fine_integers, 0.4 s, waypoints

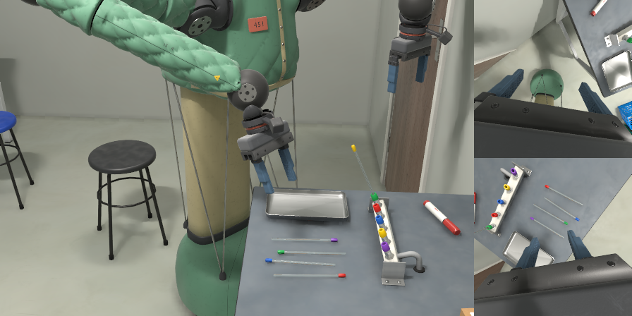R 687 -445 158, 39 10 -91, 1 -99 -10, 56. L 639 48 254, 0 0 -100, 0 -100 0, 110. Camera 1460 -1184 766, -69 56 -46, 63 78 -1
68667,-44501,15826,-29769,200,-6079,5614,63918,4819,25393,-31401,0,27,11000

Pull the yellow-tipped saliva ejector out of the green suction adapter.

67954,-30856,14071,-26712,306,-11770,3414,63925,4787,25364,-31408,0,11,11000
